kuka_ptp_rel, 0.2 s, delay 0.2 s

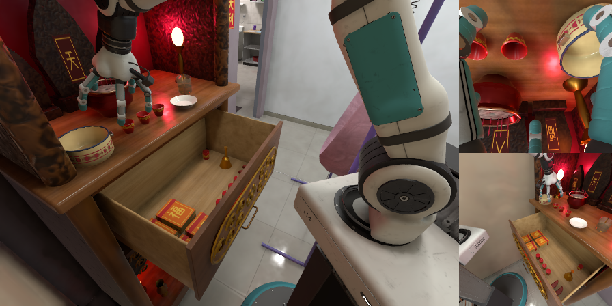R joints 43 26 81 4 54 -39, 561 -453 519, 29 -19 -94, 95 -8 31, 150, tips 0 -83 147, 79 -26 147, 49 67 147, -49 67 147, -79 -26 147. Torso joints 980. Camera 418 170 768, -23 -76 -61, -96 28 2

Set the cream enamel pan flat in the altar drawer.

PTP_REL {A1 -2.67, A2 1.50, A3 -1.30, A4 1.51, A5 -0.44, A6 7.85}
GRIP(150.0)
